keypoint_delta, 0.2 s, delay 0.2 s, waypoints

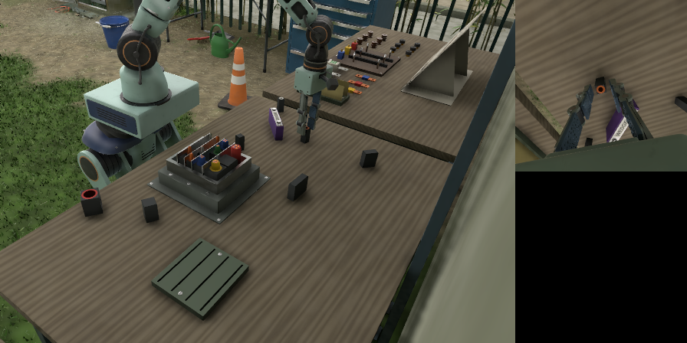R 176 599 1038, 0 100 0, -70 0 -71, 36. Base. Camera 660, 3 60 80, 100 -5 0

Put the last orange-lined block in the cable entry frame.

R500501500475500474525500525 B500500500
